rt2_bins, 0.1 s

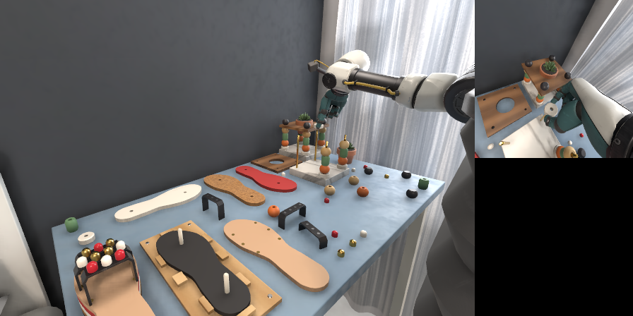R 560 -500 160, 25 16 -95, 50 -87 -2, 16, tips 16 24 124, 16 65 125, 7 45 63, -10 42 56, -22 42 51. Base. Camera 133 293 346, 69 -64 -33, -69 -72 -4

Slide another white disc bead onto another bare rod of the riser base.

0 128 129 126 128 128 128 252 128 128 128 128 128 128 128 128 128 128 128 128 128 128 128 128 128 128
